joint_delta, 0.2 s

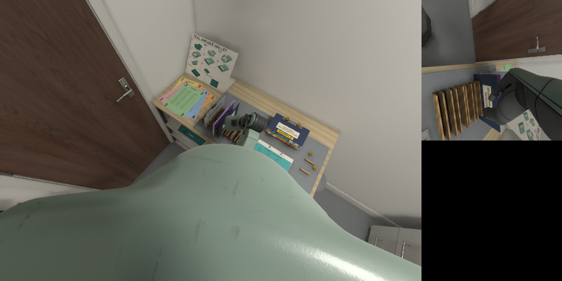R joints 17 4 115 -150 96 66, 560 -56 995, 57 -24 -79, 1 96 -29, 8, tips 20 37 148, 21 76 150, 8 52 90, -14 49 79. Torso joints 779. Base. Camera 90 11 1737, 42 8 -90, 18 -98 0

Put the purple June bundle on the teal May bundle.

R460535465495458620501t500499500i500500500m500500500r500500500 B500500500
